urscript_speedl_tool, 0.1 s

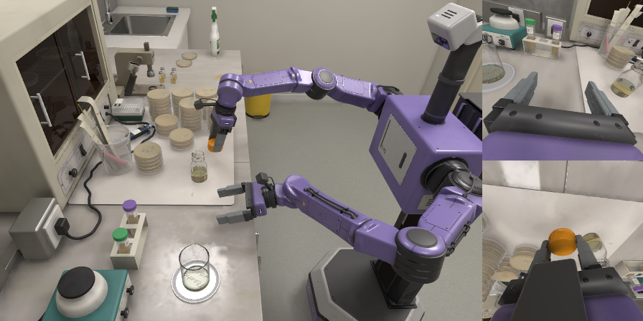R -68 669 945, -25 97 -8, 31 0 -95, 51. L -31 683 659, -96 26 -4, -4 0 100, 94. Camera 1655, 2 62 79, 100 -3 0

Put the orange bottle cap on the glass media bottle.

speedl(in_tool([0.012, 0.041, -0.129, -0.15, -0.02, -0.59]), a=5) # right
rq_move(142) # right
speedl(in_tool([0.021, 0.232, 0.011, -0.29, 0.00, 0.08]), a=5) # left
rq_move(1) # left
